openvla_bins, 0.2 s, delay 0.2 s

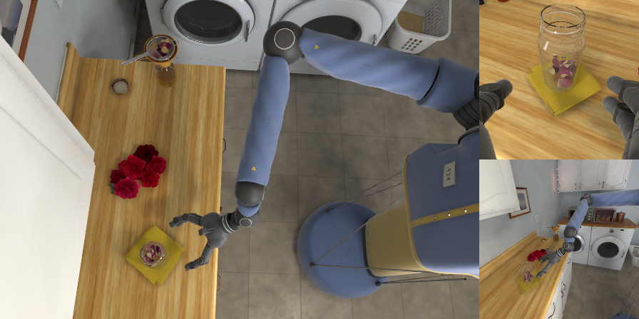R -185 280 1300, -79 43 44, -32 -90 30, 125, tips 0 -75 177, 15 72 178, -15 74 178. Camera 1476, 8 -32 -94

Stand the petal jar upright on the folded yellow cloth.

131 126 126 128 128 128 209 128 128 128 128 128 128 128 128 128
